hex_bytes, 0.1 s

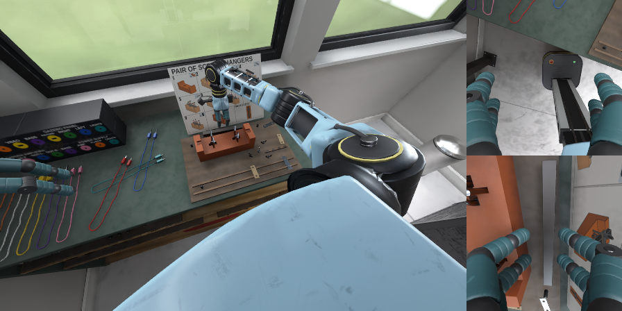R -51 538 521, 2 99 -12, -24 12 96, 32, tips 19 -24 131, 19 24 131, -19 24 131, -19 -25 131. L -342 250 61, 0 100 0, 81 0 59, 112, tips 19 66 131, 19 -66 131, -19 -66 131, -19 66 131. Base. Head -36 58. Camera 629, 0 85 52, 100 0 0

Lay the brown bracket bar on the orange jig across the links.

800800800800800800B57800800800800800800800800800800800800800800800800800800000800800800800800800800800800800800800800800800800800
